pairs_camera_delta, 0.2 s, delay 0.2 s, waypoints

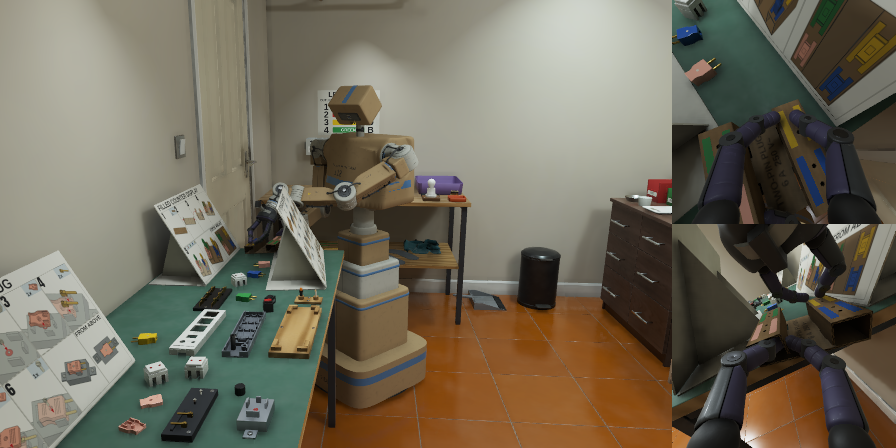R -241 68 2076, -26 25 -93, -87 36 34, 0, tips 0 -6 145, 0 8 145. L -322 65 1998, -40 82 -40, -82 -13 56, 9, tips 0 14 146, 0 -12 146. Base. Camera 587, 0 -97 -24

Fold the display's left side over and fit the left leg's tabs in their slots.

R: position x=+2 y=+4 z=+1 rotation rx=+1.9 ry=-2.0 rz=+7.5 thumb thumb_x=+0 thumb_y=+22 thumb_z=-14 index index_x=+0 index_y=-32 index_z=-22 | L: position x=+2 y=+6 z=+1 rotation rx=+0.4 ry=-0.1 rz=-0.5 grip=+10 thumb thumb_x=+0 thumb_y=+1 thumb_z=+0 index index_x=+0 index_y=-9 index_z=+4 | base forward=+0 left=-1 turn_left=+0.0
